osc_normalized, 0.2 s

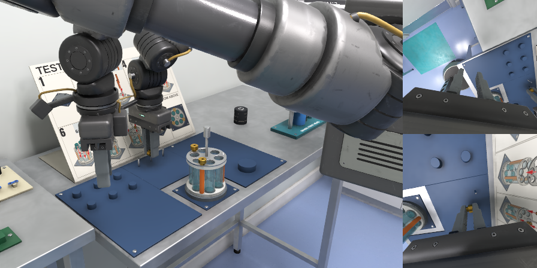R 599 43 27, 0 0 -100, 99 -12 0, 14. L 451 331 145, 0 0 -100, 67 -74 0, 29. Base. Camera -13 726 492, 51 -76 -42, -83 -56 1

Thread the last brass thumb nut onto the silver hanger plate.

[-0.078, -0.057, 0.042, -0.001, -0.006, 0.211, 0.84, 0.000, 0.000, 0.000, 0.000, 0.000, 0.000, 0.48, 0.000, 0.000, 0.000]
